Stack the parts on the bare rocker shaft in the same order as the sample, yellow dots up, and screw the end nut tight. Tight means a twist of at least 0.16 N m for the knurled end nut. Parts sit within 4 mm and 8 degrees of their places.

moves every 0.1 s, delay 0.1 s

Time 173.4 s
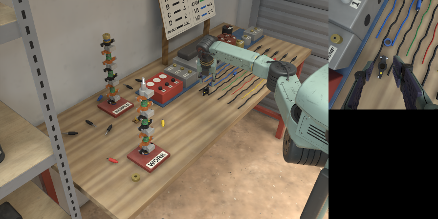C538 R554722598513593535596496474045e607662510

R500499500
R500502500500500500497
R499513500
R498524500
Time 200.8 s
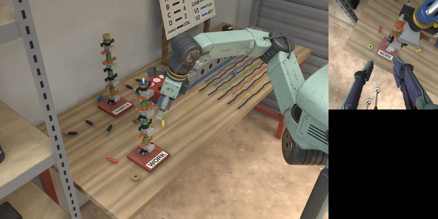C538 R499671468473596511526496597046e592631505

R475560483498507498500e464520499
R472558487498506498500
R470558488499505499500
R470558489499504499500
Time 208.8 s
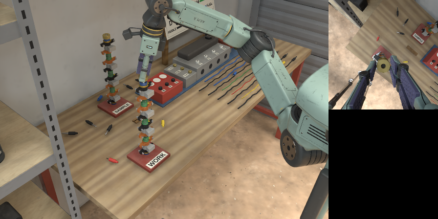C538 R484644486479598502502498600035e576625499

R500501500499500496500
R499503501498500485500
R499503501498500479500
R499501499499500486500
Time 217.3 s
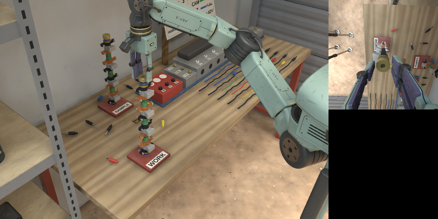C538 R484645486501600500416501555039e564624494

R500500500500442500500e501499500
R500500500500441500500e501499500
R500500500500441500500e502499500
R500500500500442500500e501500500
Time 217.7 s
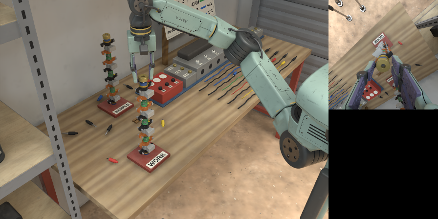C538 R484645486501600500403501474039e564624494

R500500500500443500500
R500500500500451500500e500500500
R500500500500462500500
R500500500500479500500
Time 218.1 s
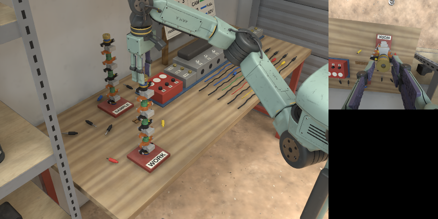C538 R484645486500600500450500414039e564625494

R500500500500492500500
hold
R500500500500500500500
R500500500500502500487
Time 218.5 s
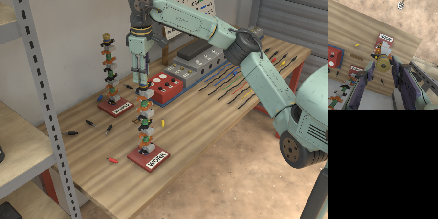C538 R484645486500600500467500406039e564625494

R500500500500514500500
R500500500500528500500
R500500500500542500500
R500500500500553500500
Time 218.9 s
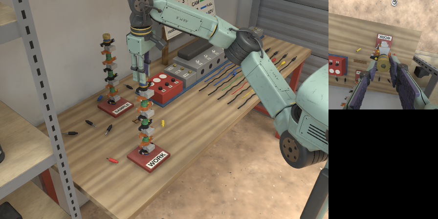C538 R484645486500600500443500418031e564624494

R500500500500557500500
R500500500500559500494
R500500500500558500500e507486495
R500500500500558500500
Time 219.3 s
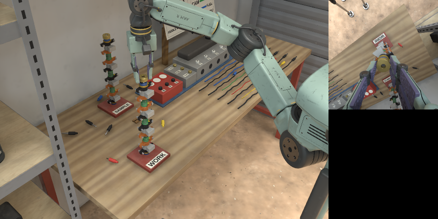C538 R484645486500600500401500484030e566620493

R500500500500558500500
R500500500500557500500
R500500500500558500500e503494497
R500500500500558500500e501498499
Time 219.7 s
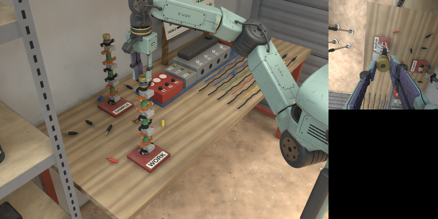C538 R484645486500600500421500562030e568615491

R500500500500558500500e501498499
R500500500500558500500e500500500
R500500500500559500500
R500500500500558500500e499502501
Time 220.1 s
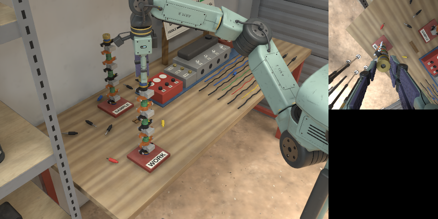C538 R484645486500600500492500600030e569614490

R500500500500558500500
R500500500500559500500e498504502
R500500500500559500500
R500500500500559500500e499502501
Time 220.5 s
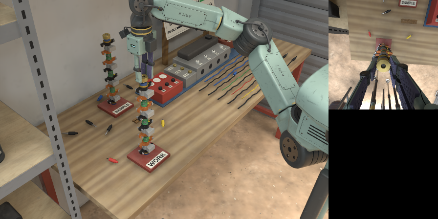C538 R484645486500600500568500573030e569614490

R500500500500559500500e499501501
R500500500500558500500
R500500500500558500500e500500500
R500500500500557500500
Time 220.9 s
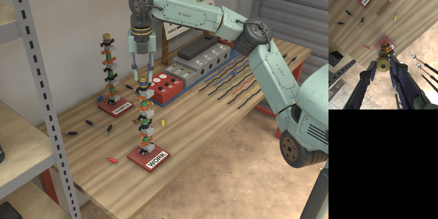C538 R484645486500600500600500499030e569614490

R500500500500557500500e499503501
R500500500500557500500
R500500500500549500500
R500500500500538500500e503494497
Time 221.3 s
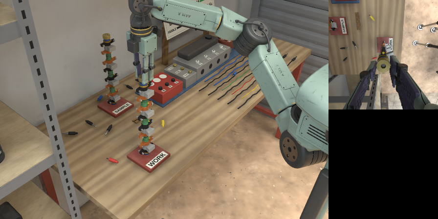C538 R484645486500600500568500427030e569614490

R500500500500521500500
R500500500500508500500
hold
hold
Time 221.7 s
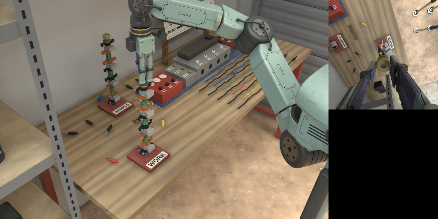C538 R484645486500600500547500412030e569612489

R500500500500487500510
R500500500500473500509
R500500500500459500500
R500500500500450500500
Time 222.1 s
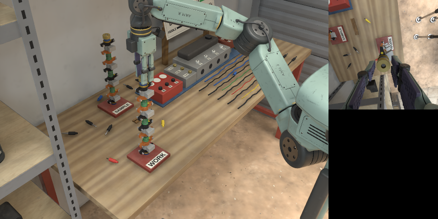C538 R484645486500600500567500426039e569613490

R500500500500446500500
R500500500500446500500
R500500500500446500500
R500500500500446500500
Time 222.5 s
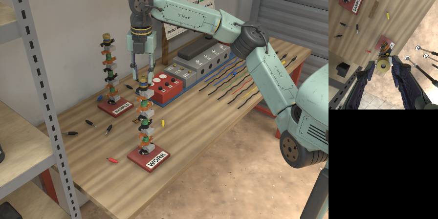C538 R483645486500600500600500492039e568617492

R500501500500445500500
R500501500500446500500e493513504
R500500500500445500500
R500500500500446500500
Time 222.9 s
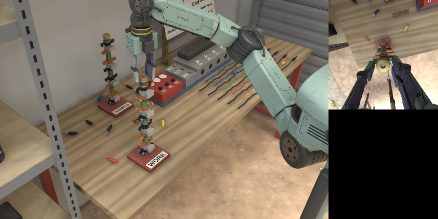C538 R484645486500600500577501564039e566622494

R500500500500446500500
R500500500500445500500e498502500
R500500500501446500500
R500500500501445500500e500497499
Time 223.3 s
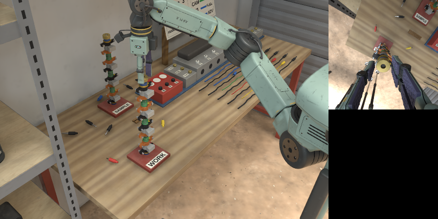C538 R483645486500600499511501599039e564625494

R500500500500445500500
R500500500500446500500e500498500
R500500500500446500500
R500500500500445500500e500498499
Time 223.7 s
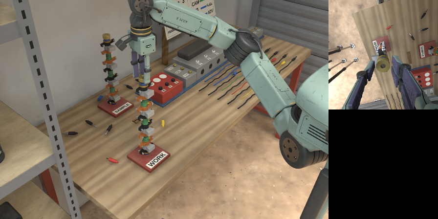C538 R483645486500600500438500579039e564625494

R500500500500445500500
R500500500500446500500e501498499
R500500500500445500500
R500500500500445500500e501498500
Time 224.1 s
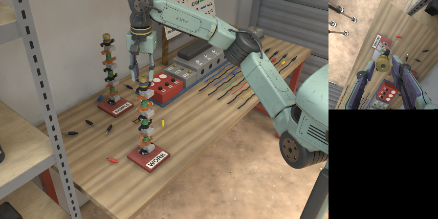C538 R483645486500600500401500512039e564625494

R500500500500446500500
R500500500501446500500e501499500
R500500500500445500500e500498499
R500500500500447500500
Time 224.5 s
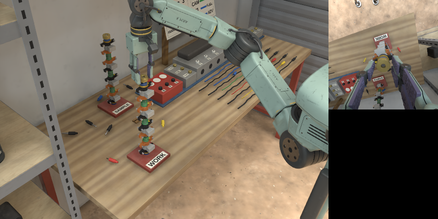C538 R483645486500600500420500440039e564625494

R500500500500454500500e500500500
R500500500500463500500
R500500500500480500500
R500500500500492500500
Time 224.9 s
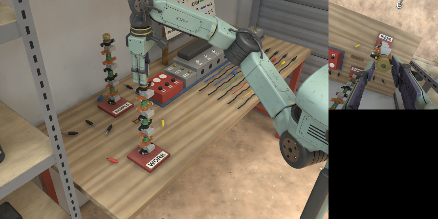C538 R484645486500600500468500405039e564625494

hold
hold
R500500500500513500487
R500500500500527500500
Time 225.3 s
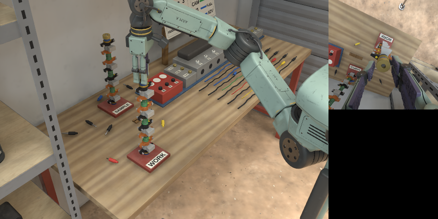C538 R484645486500600500469500405039e564625494

R500500500500541500500
R500500500500550500500
R500500500500553500500
R500500501500554500500
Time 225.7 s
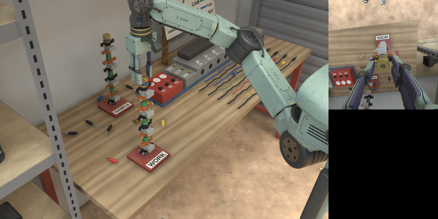C538 R483645486500600500421500439037e565623494

R500500500500555500500
R500500500500555500500
R500500500500554500500e506486495
R500500500500554500494
